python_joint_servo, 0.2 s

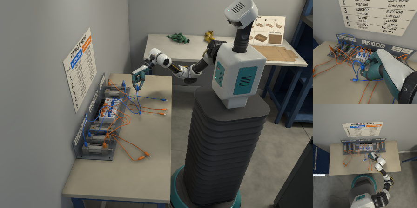R joints 10 34 132 43 -83 54, 464 -228 1063, 13 56 -82, 97 -22 0, 2, tips 16 35 124, 16 59 126, 7 45 62, -10 43 56, -22 42 51. Torso joints 399. Base. Camera 607 956 1864, -17 -77 -61, -98 20 2
arm.servo_j([0.173, 0.595, 2.299, 0.758, -1.440, 0.935])
arm.gripper.move(0.002)
arm.move_thumb(0.016, 0.035, 0.124)
arm.move_index(0.016, 0.059, 0.126)
arm.move_middle(0.007, 0.045, 0.062)
arm.move_ring(-0.010, 0.043, 0.056)
arm.move_little(-0.022, 0.042, 0.051)
torso.move(0.399)
base.move(0.000, 0.000, 0.000)

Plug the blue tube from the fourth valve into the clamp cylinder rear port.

arm.servo_j([0.300, 0.309, 2.244, 0.565, -1.607, 0.837])
arm.gripper.move(0.000)
arm.move_thumb(0.018, 0.047, 0.121)
arm.move_index(0.017, 0.047, 0.122)
arm.move_little(-0.021, 0.041, 0.051)
